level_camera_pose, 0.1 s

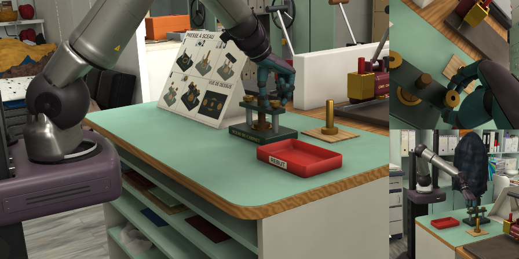R 187 272 1208, -3 100 -1, 86 3 51, 32, tips 16 23 124, 23 70 126, 6 70 126, -10 40 65, -22 40 59. Camera 382, -2 27 96, 100 7 0
R547568552497600499586503551032t500500500i500500500m500500500r500500500l500500500

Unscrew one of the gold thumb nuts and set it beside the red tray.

R547567552499600500600501491032r500500501l500500501
